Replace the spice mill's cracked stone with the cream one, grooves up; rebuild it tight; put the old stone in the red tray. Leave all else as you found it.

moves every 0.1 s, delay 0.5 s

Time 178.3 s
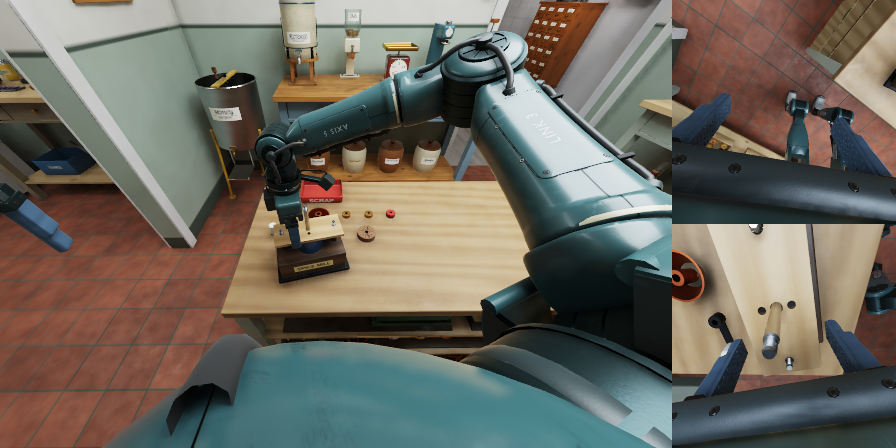C546 R472599341500600500526500403086e541520331 L391560293500600500592500539110e367518222 E477546

R525498534500459500500
R528516538500464499500
R529525539500467500500
R529530539501469500500
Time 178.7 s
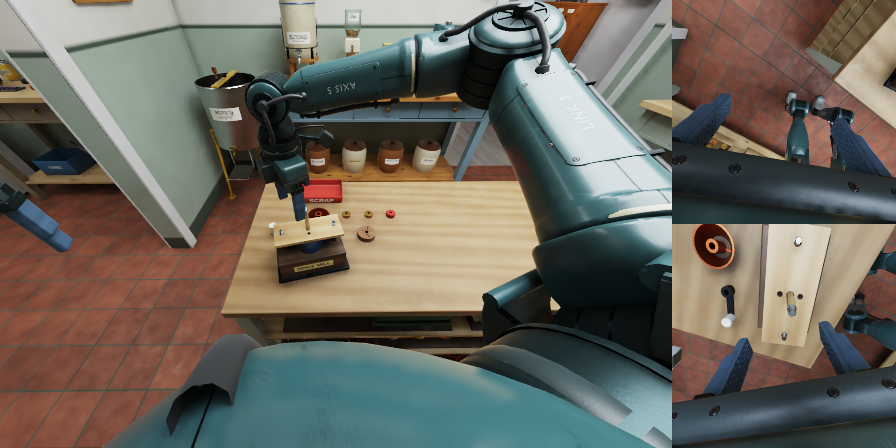C546 R473580344500600500561500421070e545514330 L391560293500600500592500539110e367518222 E477546

R528530538501471500500
R528530538501470500500
R527531537500470500500
R525535535500468500500
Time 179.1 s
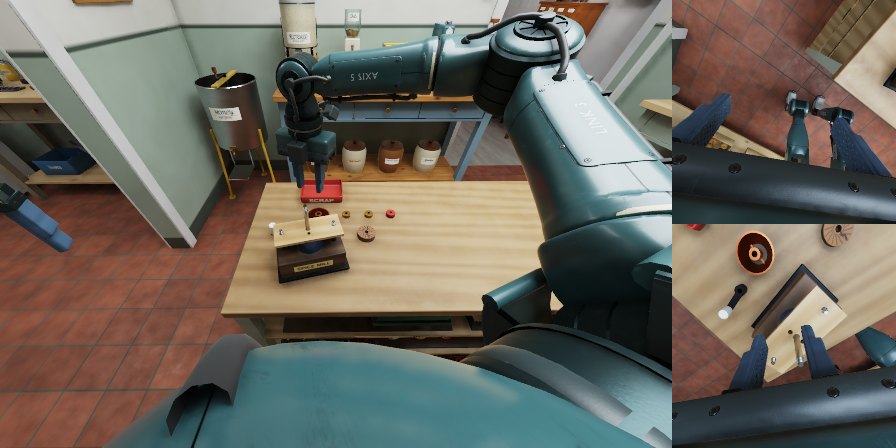C546 R484581358500600500594500466038e552517330 L391560293500600500592500539110e366518222 E477546

R521539530501468500500
R516545523501467500500
R511546516501469500500
R506538509501476500500
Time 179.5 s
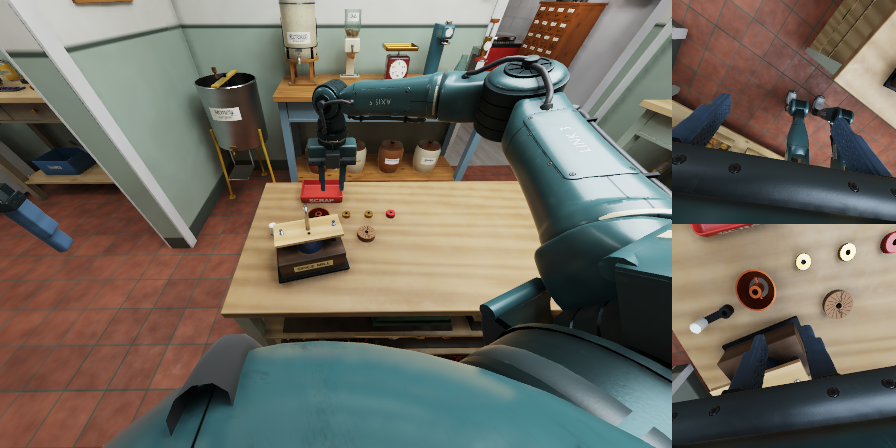C546 R497594374500600500599500510038e557526332 L391560293500600500592500539110e367518222 E477546

R502526504501485500500
R500512501501493500500
hold
hold
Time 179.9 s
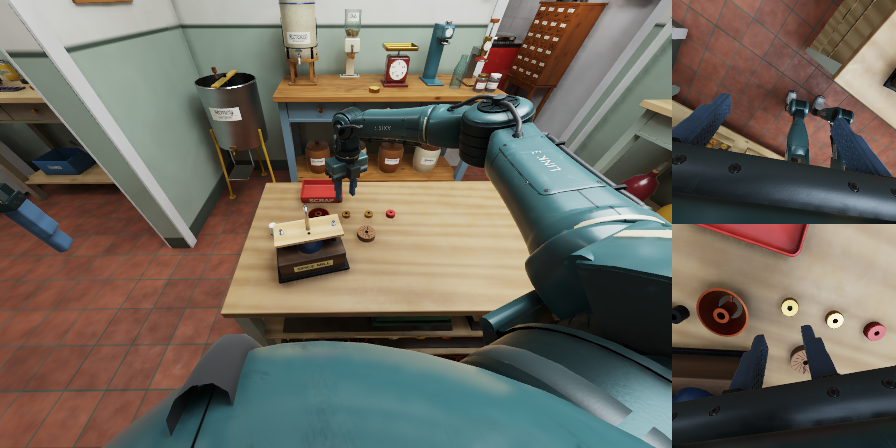C546 R505612386500600499584500554038e556537333 L391560293500600500592500539110e366518222 E477546

hold
R500508500
R500518500
R500522499
